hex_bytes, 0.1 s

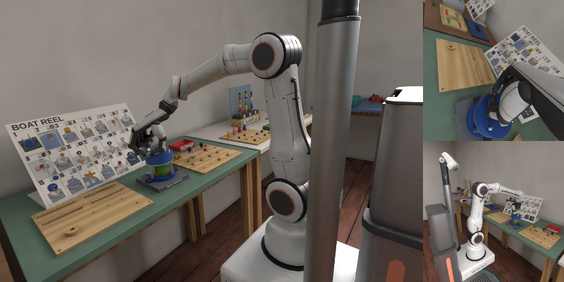R -271 310 846, -6 100 -1, -100 -6 -8, 5, tips 24 48 154, 25 86 157, 9 62 105, -14 57 94, -31 56 84. Base. Camera 426, -2 30 95, 100 8 0

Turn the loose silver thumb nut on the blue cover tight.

7FE7F97F78007F68CFF728007D0801800800800800800800800800800800800800800800800
